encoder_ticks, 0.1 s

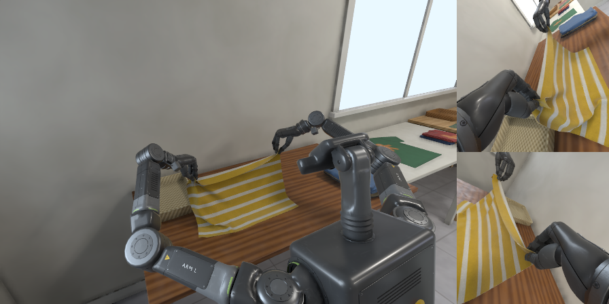R joints 115 47 -74 71 118 -65 -32, 653 -204 239, 19 29 -94, 51 78 35, 0, tips 17 37 125, 21 51 126, 4 49 126, -13 47 121, -28 49 109. L joints 108 44 -60 65 116 -78 -41, 641 219 226, 12 -28 -95, -39 87 -31, 0, tips 15 -40 123, 21 -51 126, 4 -50 125, -12 -47 122, -28 -49 109. Torso joints 130. Base. Camera -160 429 701, 83 -38 -41, -44 -90 -5
3357,2583,1205,2860,3394,1313,1687,0,17,37,125,21,51,126,4,49,126,-13,47,121,-28,49,109,3273,2546,1360,2789,3364,1155,1583,0,15,-40,123,21,-51,126,4,-50,125,-12,-47,122,-28,-49,109,130,0,0,2048

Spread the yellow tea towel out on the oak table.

3374,2589,1203,2869,3398,1303,1700,0,22,83,97,18,25,112,5,35,118,-13,47,121,-28,49,109,3284,2552,1363,2804,3366,1147,1600,0,21,-80,100,18,-25,112,5,-37,118,-12,-48,122,-28,-49,109,129,0,0,2048
